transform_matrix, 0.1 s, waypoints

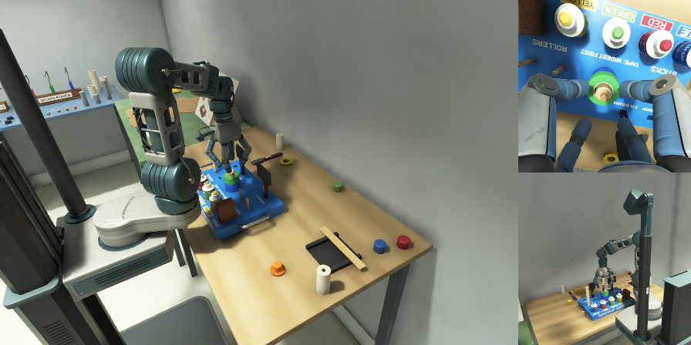R 431 102 150, 1 1 -100, 51 86 1, 60, tips 0 -40 157, 39 0 157, 0 39 157, -40 0 157. Base. Camera 132 -776 676, 35 77 -53, 88 -46 -8
matrix: -0.861 0.509 0.006 0.431 0.509 0.861 0.009 0.102 -0.001 0.011 -1.000 0.150; gripper: 0.060; thumb: 0.000 -0.040 0.157; index: 0.039 0.000 0.157; middle: 0.000 0.039 0.157; ring: -0.040 0.000 0.157
base: 0.000 0.000 0.000

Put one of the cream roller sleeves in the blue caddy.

matrix: -0.866 0.501 -0.006 0.453 0.501 0.866 0.000 0.117 0.005 -0.003 -1.000 0.190; gripper: 0.052; thumb: 0.000 -0.036 0.157; index: 0.035 0.000 0.158; middle: 0.000 0.035 0.157; ring: -0.036 0.000 0.157
